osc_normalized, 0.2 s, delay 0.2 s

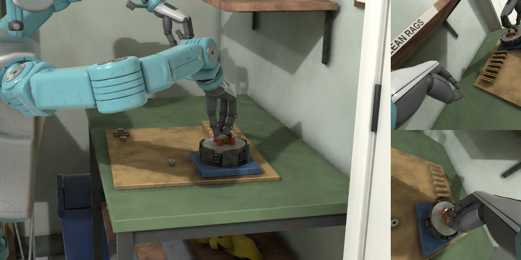R 546 -312 113, -1 -1 -100, 91 41 -1, 8, tips 14 35 125, 24 58 126, 6 57 125. L 640 114 235, 13 -12 -98, -73 66 -18, 1, tips 16 -35 124, 16 -59 125, 7 -43 74. Base. Camera -153 -1614 561, 42 86 -29, 90 -44 1

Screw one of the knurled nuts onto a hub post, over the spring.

[-0.002, 0.008, 0.000, 0.004, 0.001, -0.635, 1.00, 0.006, 0.013, -0.002, 0.000, 0.000, 0.000, 0.006, -0.002, -0.003, 0.000, 0.000, 0.000, 0.000, 0.000, 0.000, 0.97, 0.000, 0.000, 0.000, 0.000, 0.000, 0.000, 0.000, 0.000, 0.000, 0.000, 0.000, 0.000]
